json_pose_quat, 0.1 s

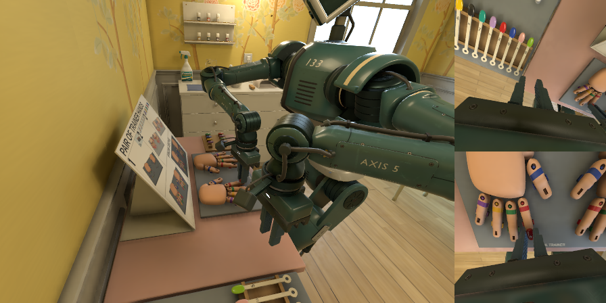R 292 53 40, 0 -1 -100, 23 -97 1, 13. L 335 365 143, 0 -1 -100, 22 -97 1, 21. Base. Camera 495 621 488, -21 -84 -50, -97 22 4
{"right": {"position": [0.292, 0.053, 0.040], "rotation": [0.006, 0.993, 0.114, -0.002], "gripper": 0.013}, "left": {"position": [0.335, 0.365, 0.143], "rotation": [0.003, 0.994, 0.112, 0.000], "gripper": 0.021}, "base": [0.000, 0.000, 0.000]}

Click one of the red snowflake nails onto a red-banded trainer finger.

{"right": {"position": [0.292, 0.053, 0.031], "rotation": [0.005, 0.993, 0.114, -0.001], "gripper": 0.000}, "left": {"position": [0.335, 0.365, 0.144]}}
